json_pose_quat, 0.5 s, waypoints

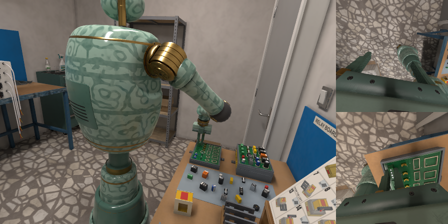R 467 -187 39, 1 1 -100, 35 -94 0, 12. L 362 437 440, 0 -1 -100, 0 -100 1, 110. Base. Camera -448 -634 554, 74 59 -32, 64 -77 7
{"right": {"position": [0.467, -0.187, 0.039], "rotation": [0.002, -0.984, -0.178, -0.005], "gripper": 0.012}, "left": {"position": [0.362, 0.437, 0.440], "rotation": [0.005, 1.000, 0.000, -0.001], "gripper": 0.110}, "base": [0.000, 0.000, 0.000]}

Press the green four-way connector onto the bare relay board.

{"right": {"position": [0.467, -0.188, 0.041], "rotation": [0.001, -0.984, -0.178, -0.004], "gripper": 0.000}, "left": {"position": [0.365, 0.436, 0.439], "rotation": [0.004, 1.000, 0.000, -0.002]}, "base": [0.000, 0.000, 0.001]}
